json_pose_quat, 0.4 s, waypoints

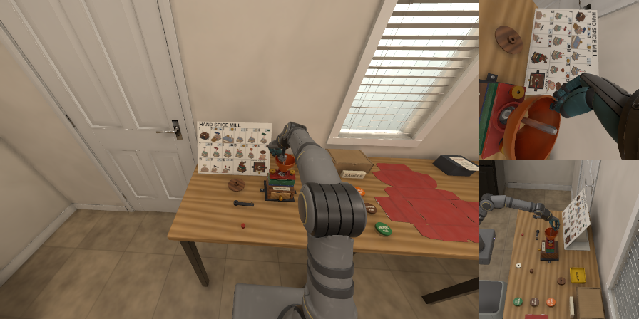R 624 27 214, 26 -36 -90, 70 71 -8, 0, tips 13 34 103, 20 43 105, 6 43 104. Base. Camera 26 164 662, 78 5 -63, 6 -100 0
{"arm": {"position": [0.624, 0.027, 0.214], "rotation": [0.192, 0.364, 0.903, -0.121], "gripper": 0.000, "thumb": [0.013, 0.034, 0.103], "index": [0.020, 0.043, 0.105], "middle": [0.006, 0.043, 0.104]}, "base": [0.000, 0.000, 0.000]}

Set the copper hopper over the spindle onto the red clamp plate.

{"arm": {"position": [0.624, 0.026, 0.198], "rotation": [0.196, 0.362, 0.903, -0.119], "thumb": [0.019, 0.070, 0.079], "index": [0.015, 0.025, 0.094], "middle": [0.003, 0.027, 0.093]}}
